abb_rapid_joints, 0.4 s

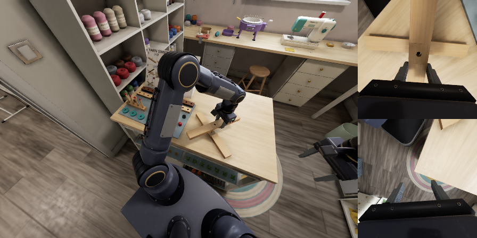R joints -17 8 -15 99 -19 74 57, 406 -260 232, 0 0 -100, 75 66 1, 70. L joints -20 39 -3 92 -21 57 1, 490 93 97, 0 1 -100, 49 87 0, 44. Torso joints 469. Base. Head 37 54. Camera 31 44 673, 47 36 -81, 61 -80 0
T_ROB_R: MoveAbsJ [-17.3,8.1,-14.6,99.4,-18.5,74.3,56.6], vmax, fine, tool0;
T_ROB_R: g_MoveTo 69.7;
T_ROB_L: MoveAbsJ [-19.7,39.3,-2.8,91.6,-21.0,57.4,0.8], vmax, fine, tool0;
T_ROB_L: g_MoveTo 43.6;
Set_torso [468.8];
Set_base [0.0,0.0,0.0];
Set_head [37.3,53.6];

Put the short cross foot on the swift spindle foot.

T_ROB_R: MoveAbsJ [-17.3,8.1,-14.5,99.3,-18.5,74.3,56.7], vmax, fine, tool0;
T_ROB_L: MoveAbsJ [-18.6,43.9,-3.7,93.4,-22.1,50.9,1.8], vmax, fine, tool0;
T_ROB_L: g_MoveTo 33.7;
Set_base [0.1,-0.2,0.0];
